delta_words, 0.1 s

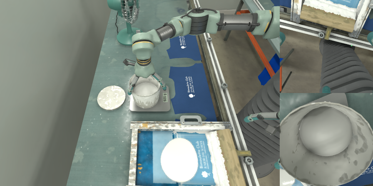R -18 629 486, 0 100 -1, 79 1 61, 142, tips 0 -96 138, 83 48 137, -84 48 138. L 371 503 162, 0 100 0, -68 0 73, 142, tips 0 82 147, 71 -41 147, -71 -41 147. Camera 775, -6 82 56, 100 7 0

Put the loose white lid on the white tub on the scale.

R up 10t500493494i506504495m494504495 L right 0
